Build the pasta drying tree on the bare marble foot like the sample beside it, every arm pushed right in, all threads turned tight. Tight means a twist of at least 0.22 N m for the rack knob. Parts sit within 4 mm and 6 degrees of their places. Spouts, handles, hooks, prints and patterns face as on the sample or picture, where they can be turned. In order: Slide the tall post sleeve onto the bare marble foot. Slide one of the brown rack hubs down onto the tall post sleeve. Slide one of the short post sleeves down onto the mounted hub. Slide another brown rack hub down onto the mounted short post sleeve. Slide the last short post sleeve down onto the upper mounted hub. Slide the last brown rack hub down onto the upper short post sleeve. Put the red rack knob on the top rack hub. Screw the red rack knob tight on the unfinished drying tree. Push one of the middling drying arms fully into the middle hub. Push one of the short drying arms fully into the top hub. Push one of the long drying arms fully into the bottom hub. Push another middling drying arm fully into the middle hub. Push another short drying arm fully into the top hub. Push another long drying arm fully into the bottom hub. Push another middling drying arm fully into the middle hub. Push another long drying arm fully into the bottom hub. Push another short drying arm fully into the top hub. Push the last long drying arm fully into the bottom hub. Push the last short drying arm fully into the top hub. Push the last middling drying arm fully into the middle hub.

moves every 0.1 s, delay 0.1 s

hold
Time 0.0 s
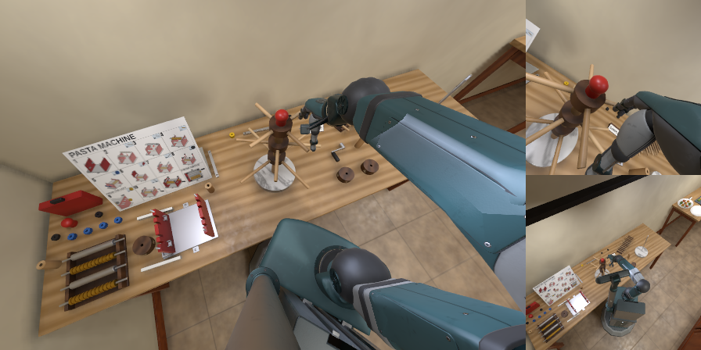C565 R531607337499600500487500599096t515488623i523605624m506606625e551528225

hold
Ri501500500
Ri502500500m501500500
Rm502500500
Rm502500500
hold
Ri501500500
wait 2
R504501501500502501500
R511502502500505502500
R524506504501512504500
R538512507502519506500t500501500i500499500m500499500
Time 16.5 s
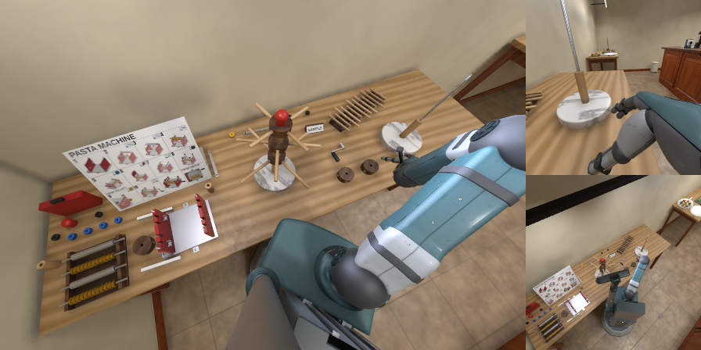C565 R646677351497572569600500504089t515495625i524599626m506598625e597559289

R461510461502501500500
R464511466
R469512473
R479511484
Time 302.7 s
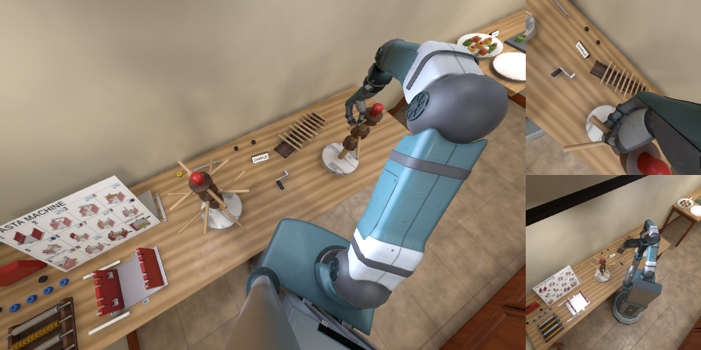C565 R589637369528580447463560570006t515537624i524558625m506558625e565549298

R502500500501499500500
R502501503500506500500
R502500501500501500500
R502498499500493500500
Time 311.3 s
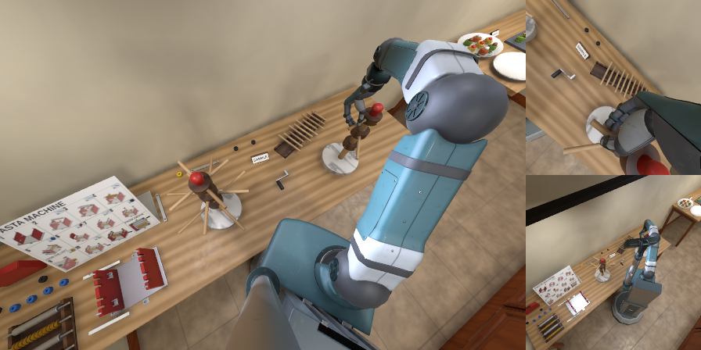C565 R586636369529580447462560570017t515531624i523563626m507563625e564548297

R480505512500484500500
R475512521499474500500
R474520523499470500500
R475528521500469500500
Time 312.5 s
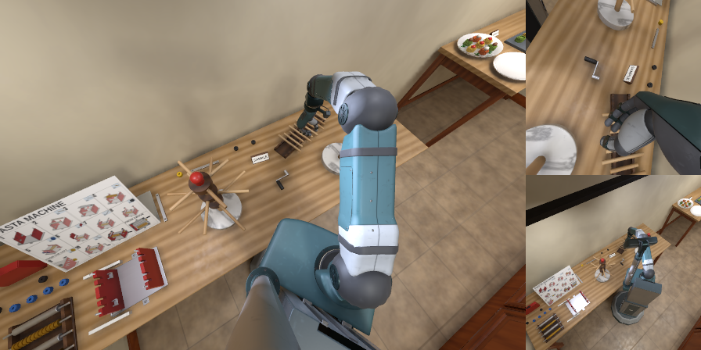C565 R555674389560580507421560490017t515531624i524563626m506563625e548569316

R475540515500469500500
R474540514501469500500
R477539510501474500500
R481536506501479500500
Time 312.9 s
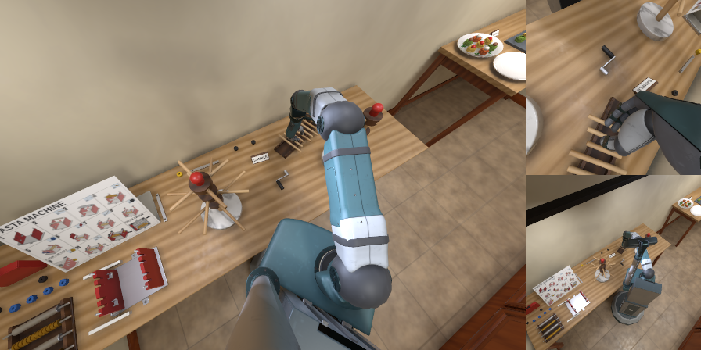C565 R544692397550580533434560455017t515531624i524563626m506563625e541584322

R489526504501488500500
R495515501500495500500
R499506500
hold
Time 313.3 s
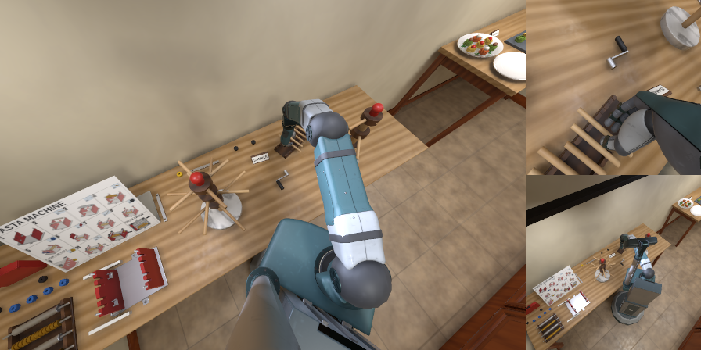C565 R538704399542580543444560443017t515531624i524563626m506563625e538593324

hold
hold
hold
R500504499
R501509499
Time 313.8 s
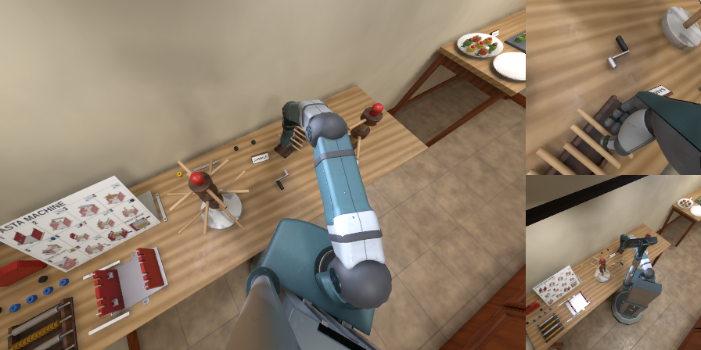C565 R538705399542580543444560443017t515531624i524563626m506563625e538594325

R501512500
R501512501
R501513500
R501513500
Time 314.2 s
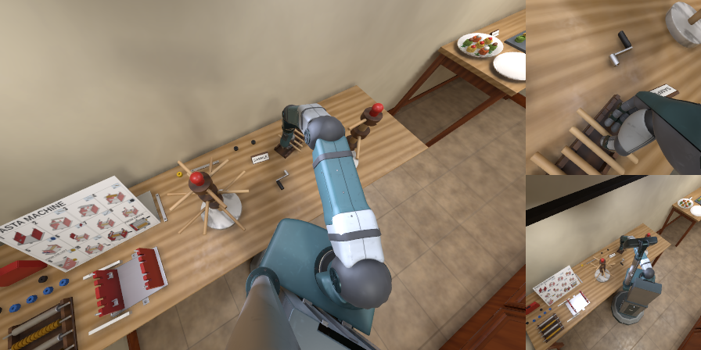C565 R538710399542580543444560443017t515531624i524563626m506563625e538597325

R502513502
R503512503
R503509502
R502504501
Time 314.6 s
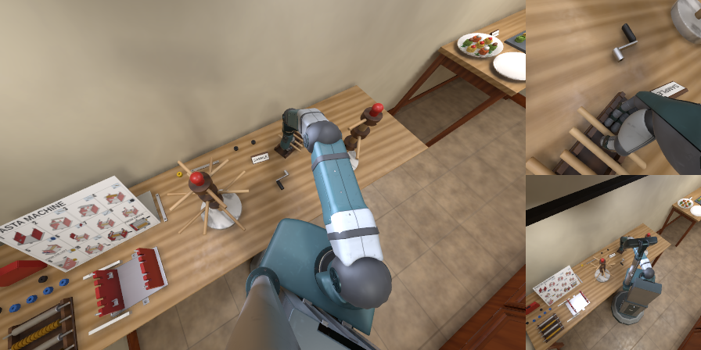C565 R539716400542580543444560443017t515531624i524563626m506563625e539603326

R501502501
R501501500
hold
hold
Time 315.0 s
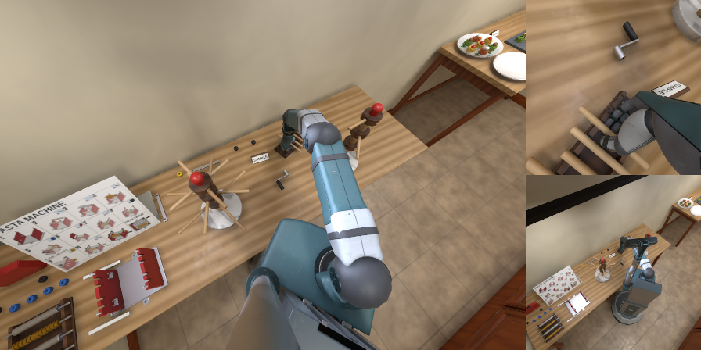C565 R540716400542580543444560443017t515531624i524562626m506563625e539604326

Rt500505500i500494500m500495500
hold
Rt500505500i500494500m500495500
Rt500501500m500495500
Rt500505499i499497499m500498499
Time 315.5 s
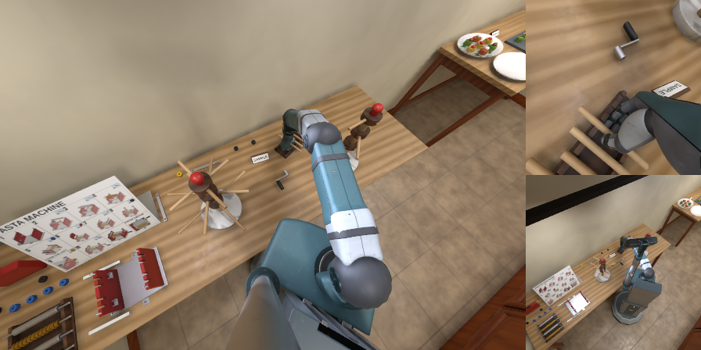C565 R540716400542580543444560443010t515534625i524558626m506559626e539604326

Rt501512496i499494497m500496497
Rt502519493i498491497m500493496
Rt502514495i499494497m500495497
hold
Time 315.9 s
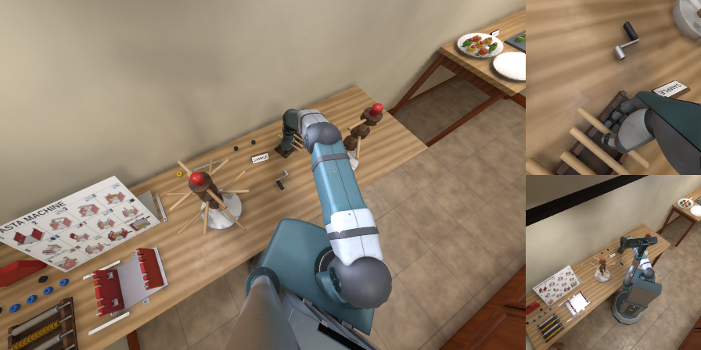C565 R540716400542580543444560443007t515535624i524557625m506558625e539604326

Rt501512496
hold
hold
R501493500500502500500
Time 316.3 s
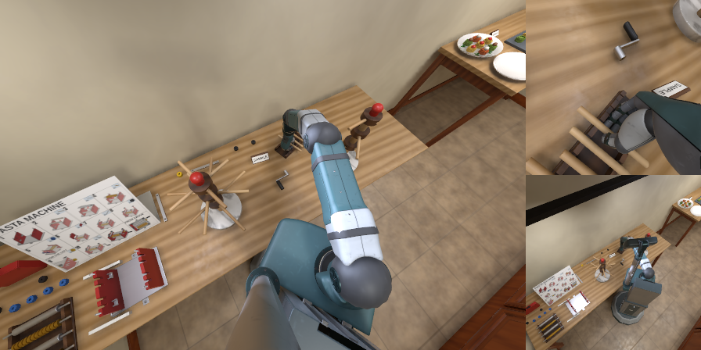C565 R540716400542580543444560443007t515536624i524557625m507558625e539604326

R502485499500505500500
R506474496501513500500
R511466495501523500500
R515467495500528500500t502513496m499494498
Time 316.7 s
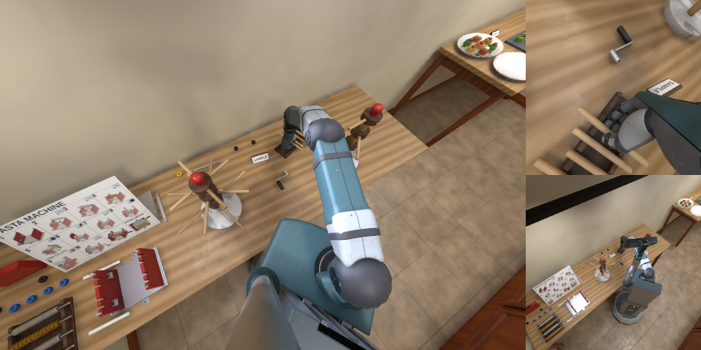C565 R541710399546580539439560449007t515536624i524557625m507558625e540598325

R517472496499530500500t502515495i498493498m499493497
R518476498500531500500t502517494i498492498m499492497
R520478500500531500500t502515495m500493497
R521479501500531500500t502512496i499493498m500495498
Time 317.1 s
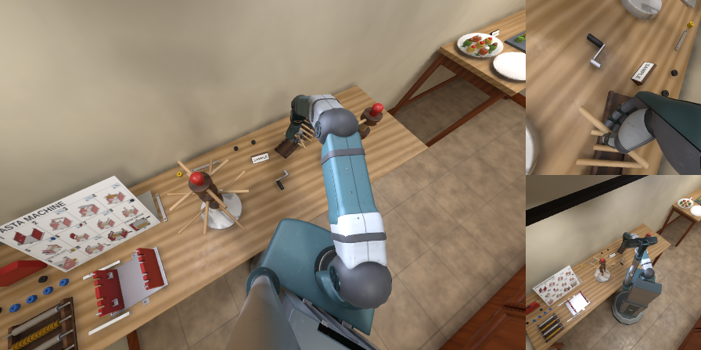C565 R548697396558580515423560481007t515536624i524557625m506558625e544589324

R521481501500531500500
R522482502500531500500
R523483503501531500500
R524483504501531500500
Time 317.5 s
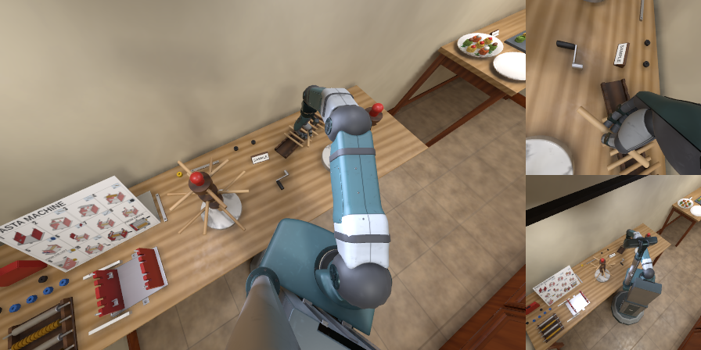C565 R558688396559580487422560519007t515536624i524557626m507558625e550586323

R525484504501531500500
R526485504501530500500
R527485505501530500500
R527486505502530500500
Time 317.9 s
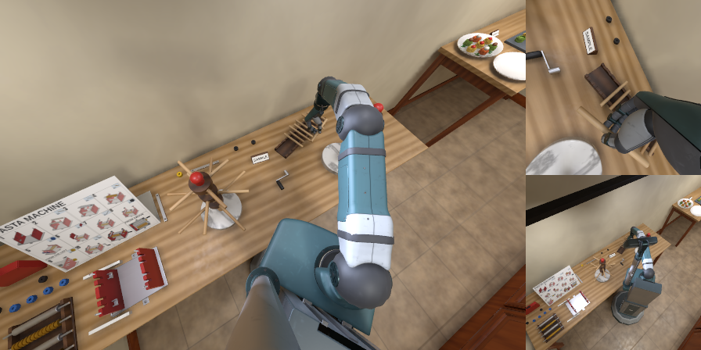C565 R568681397546581463439559553007t515536624i524557626m507558625e557586323

R527486505502530500500
R528486505502531501500
R529487504502531501500
R530487505502530501500
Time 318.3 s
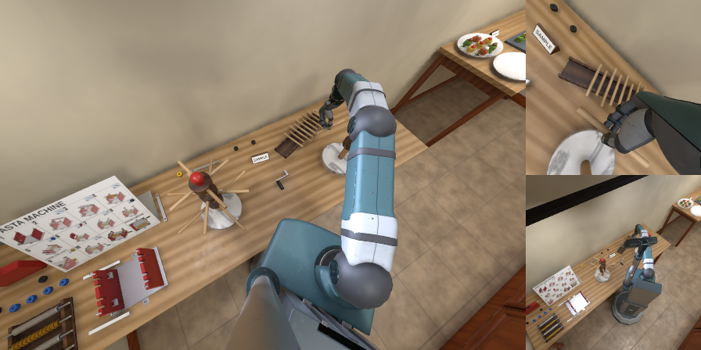C565 R580675398524582448470557576007t515536624i524557626m507558625e564587322

R530488505502530501500
R530490504503530501500
R530490502503531501500
R530491502503531501500
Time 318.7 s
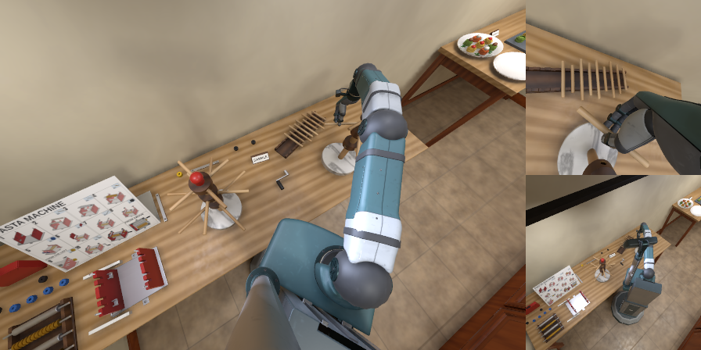C565 R592670400497584446507554584007t515536624i524557626m507558625e571589321

R529493502503530501500
R528495500503530502500
R528495499503530502500
R527497498503530502500
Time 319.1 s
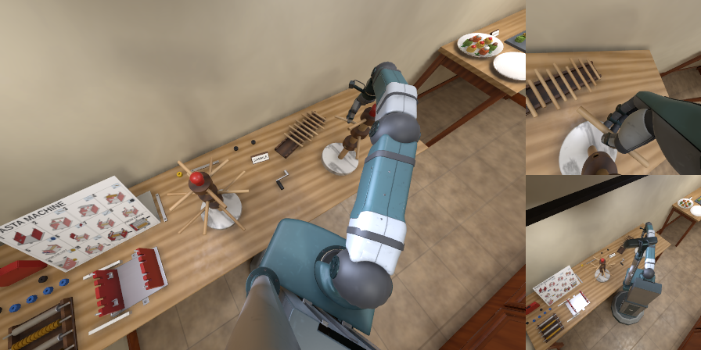C565 R604667401472586457544551574007t515536624i524557626m507558625e578589318

R526500497502531502500
R525502496502531503500
R524503496502530503500t502513495m499494497
R523504495501530503500t502512496
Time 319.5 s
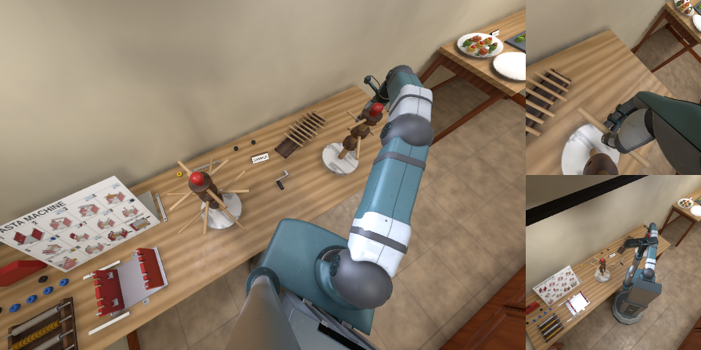C565 R614667400453586479572551548007t515536624i524557626m507558625e583588316

R522506495501530503500t502513496
R521508495501530503500t502512496m500495498
R520508494500530503500t502513496
R520509494500531504500t502515494i498493497m500494497
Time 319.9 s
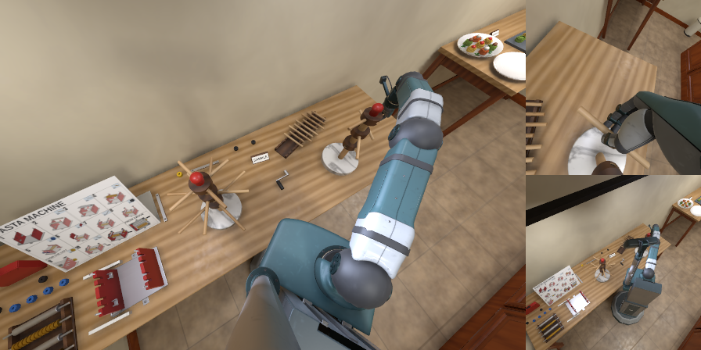C565 R624669399445583504583554512007t515535624i524557626m506558625e588588314

R519509494499531504500t502513496m499495498
R518510494499530503500t502515495m499494497
R517511494499530503500t503517494i498492497m499493497
R516511495498531503500i499491497
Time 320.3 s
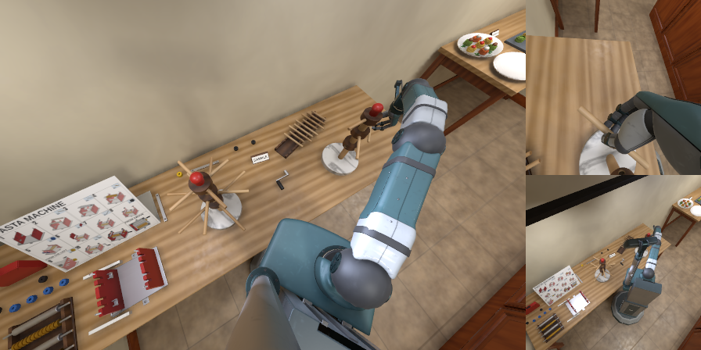C565 R632673398448580529576559473007t515535624i524557625m506558625e591592313

R515511495498531503500
R514513495497531503500
R512512494497529503500
R506509495498521502500
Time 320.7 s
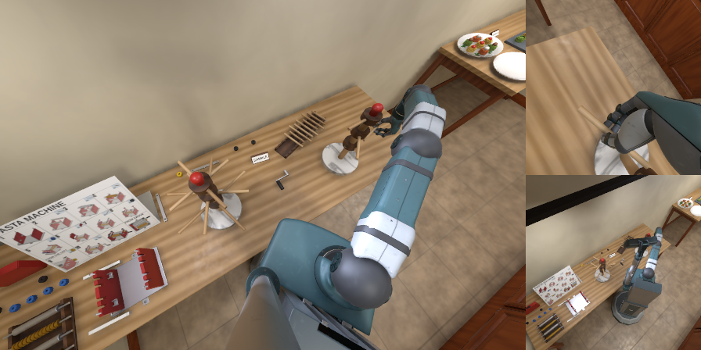C565 R639678396463579548552561440007t515536624i525557625m506558625e594598313

R500505496498513501500t502515495i498493497m500494497
R498502497499507500500t502512496i498494498m500495498
R499501499
hold
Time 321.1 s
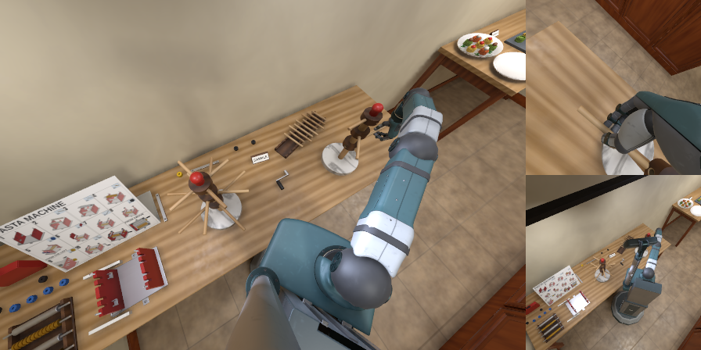C565 R641681394473580554535560428007t515536624i524557625m506558625e595600313

hold
R499500500
R497500499t501511497m500496498
R496500499t501510497i499494498
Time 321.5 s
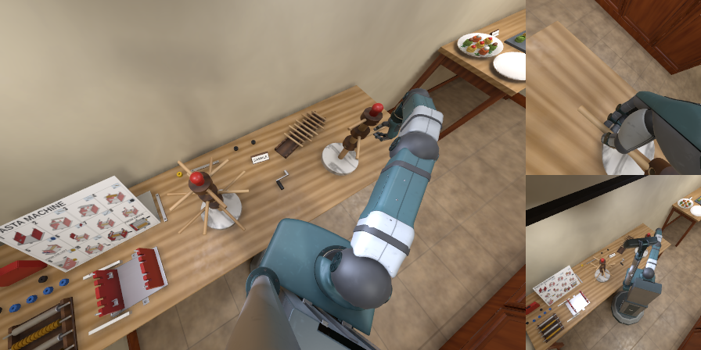C565 R641681394473580554535560428007t515536624i524558626m506558625e595600313

R494500498
R494500498500500500500t501510497i499495498
R495500498
R496501498t501509497
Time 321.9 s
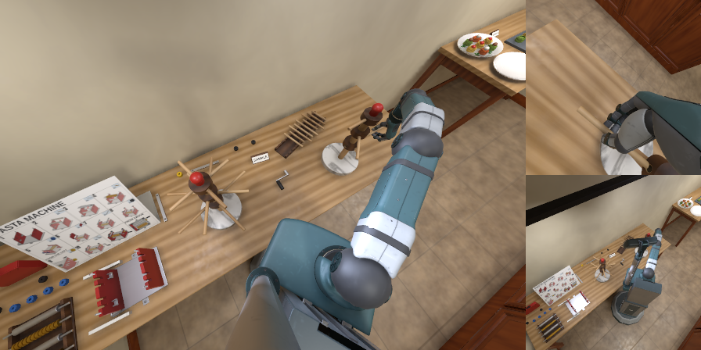C565 R638681394473580554536560429008t515535624i524557625m507558625e594596313

R497500499
hold
hold
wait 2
R500501499
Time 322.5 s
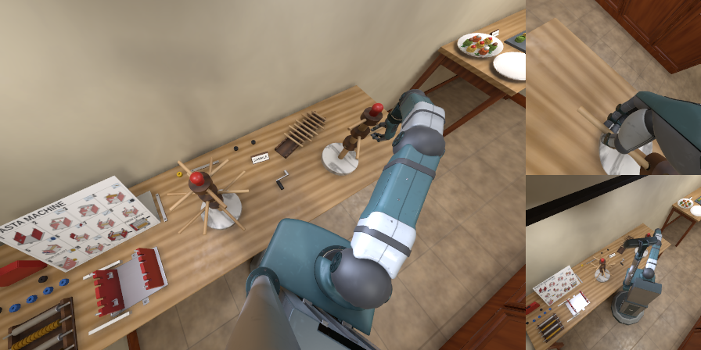C565 R637681393473580554536560429008t515535624i524557625m507558625e593594313

R499502499499501501500
hold
R499501500
R499500499
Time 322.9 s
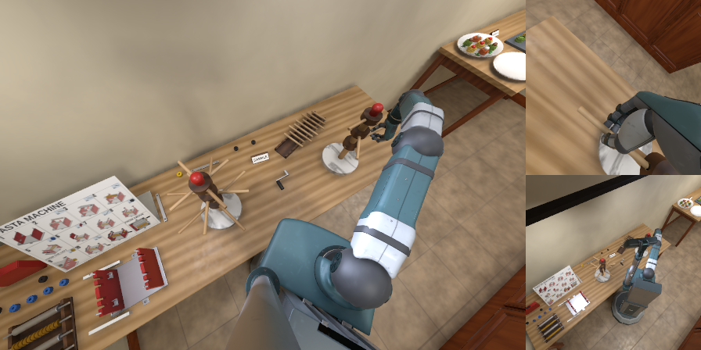C565 R637682393473580553534560428008t515535624i524557625m507558625e593595313

R498500499
R498501499
R498501499
R498500499
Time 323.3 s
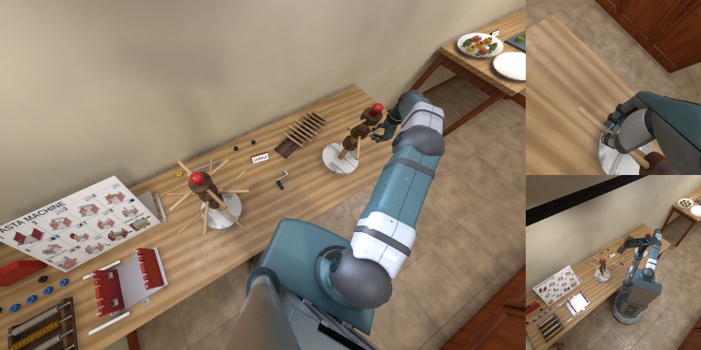C565 R636682393473580554534560428008t515535624i524557625m507558625e593594313

R498499499
R498499499t501511497
Rt501513496i499494498m499495498
hold
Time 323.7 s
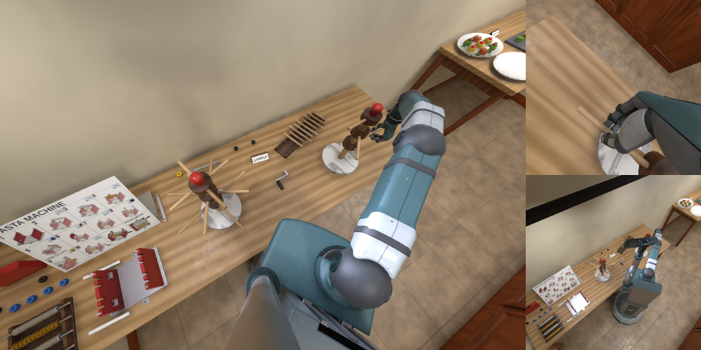C565 R636682393473580554534560428007t516536624i524557625m506558625e592593313

hold
R498500501500497500500
R497500502500496500500
R499500497500503500500
R502501491499510500500
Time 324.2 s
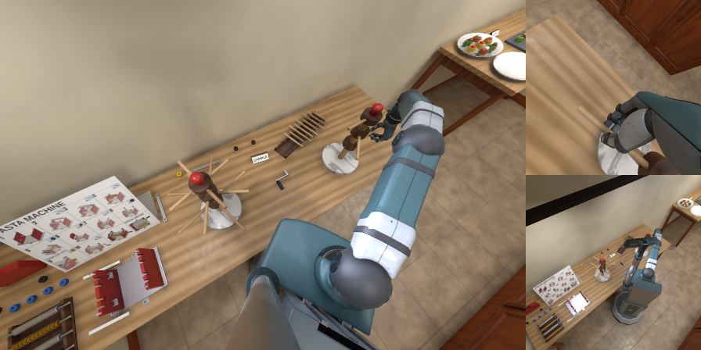C565 R635682393472580553536560429007t516536624i524558625m506558625e592593313

R499500499500500500500
R496499508500489500500
R498500501499499500500
R502501491500511500500
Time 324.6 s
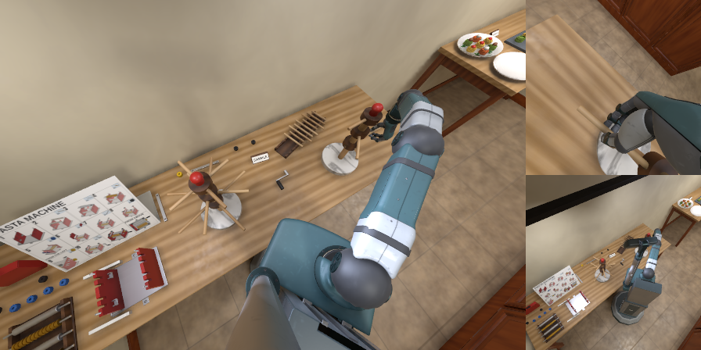C565 R635682393471580552537560429007t516536624i525558625m506558625e592593313

R500499496500502500500
R496498508500489500500t499513496i498493498
R497501507500493500500
R500501498500503500500
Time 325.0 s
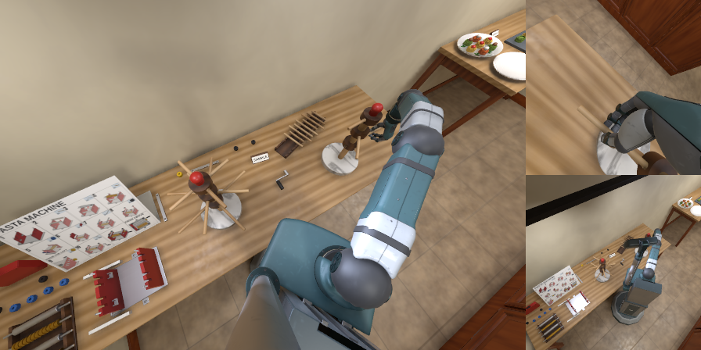C565 R635682394471580552538560429007t516536624i524558625m506558625e592593313

R501499495500505500500
hold
hold
hold
